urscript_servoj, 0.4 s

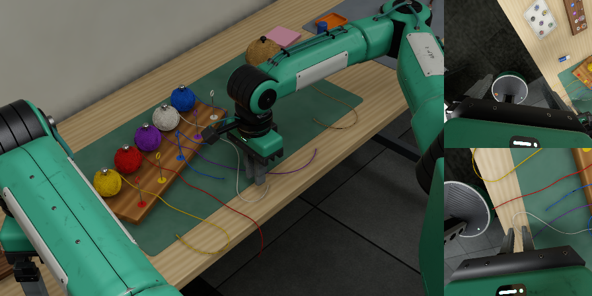R joints 113 91 -110 129 92 -93 -1, 390 -440 857, 0 0 -100, 63 -77 0, 17. L joints 122 5 -103 59 -58 98 -127, 649 -17 1111, 0 0 -100, 0 -100 0, 110. Torso joints 488. Camera 395 514 1763, 4 -75 -66, -100 -1 -5
servoj([1.9752, 1.5859, -1.9118, 2.2484, 1.6043, -1.6244, -0.0200]) # right
rq_move(216) # right
servoj([2.1326, 0.0867, -1.8023, 1.0316, -1.0039, 1.7154, -2.2206]) # left
rq_move(0) # left
set_torso([0.488])

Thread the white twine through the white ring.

servoj([1.9659, 1.5961, -1.9000, 2.2774, 1.6092, -1.6325, -0.1387]) # right
